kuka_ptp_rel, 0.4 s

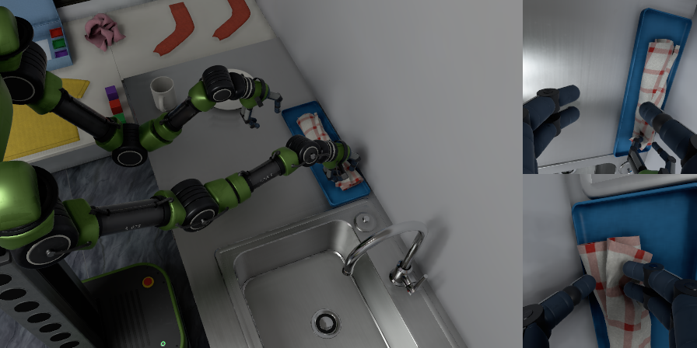R joints -15 49 41 -26 -30 -151, 864 -49 57, 39 1 -92, -92 -1 -39, 26, tips 0 -22 145, 12 21 146, -12 21 146. L joints -10 24 109 -12 -76 -169, 677 147 178, 31 2 -95, 95 7 31, 58, tips 0 38 145, 12 -37 147, -12 -37 146. Torso joints 659. Base. Camera 335 -793 1334, 18 53 -83, 94 -34 -1

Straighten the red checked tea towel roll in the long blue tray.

R: PTP_REL {A1 -0.05, A2 -0.76, A3 2.78, A4 1.33, A5 -1.85, A6 -1.56}
R: GRIP(26.5)
R: SET_thumb({thumb_x 0.0, thumb_y 1.4, thumb_z 0.4})
R: SET_index({index_x 0.0, index_y -1.3, index_z 0.6})
R: SET_middle({middle_x 0.0, middle_y -1.0, middle_z 0.1})
L: GRIP(58.5)
